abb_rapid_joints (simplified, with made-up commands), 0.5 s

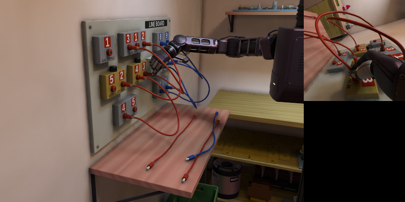R joints 70 64 -65 82 124 -51 -89, 569 -263 281, 55 15 -82, 12 96 26, 0, tips 15 33 105, 15 43 106, 5 38 53, -8 36 47, -18 35 43. Torso joints 821. Base. Camera 298 962 547, 21 -93 -30, -98 -22 0
MoveAbsJ [69.5,63.8,-65.2,81.6,124.3,-50.9,-88.8], v10, fine, tool0;
g_MoveTo 0.0;
Set_thumb [14.6,32.8,104.9];
Set_index [14.8,43.4,105.6];
Set_middle [5.4,37.6,53.1];
Set_ring [-8.3,36.2,47.1];
Set_little [-18.3,35.1,43.0];
Set_torso [821.2];
Set_base [0.0,0.0,0.0];

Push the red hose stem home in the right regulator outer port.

MoveAbsJ [69.7,67.2,-67.1,87.4,124.5,-47.0,-87.5], v50, fine, tool0;
g_MoveTo 0.3;
Set_thumb [15.9,61.8,90.3];
Set_index [19.6,16.1,90.0];
Set_middle [5.4,37.6,53.3];
Set_ring [-8.6,35.6,46.5];
Set_little [-18.0,35.1,43.0];
Set_torso [822.9];
Set_base [0.3,-0.1,0.0];
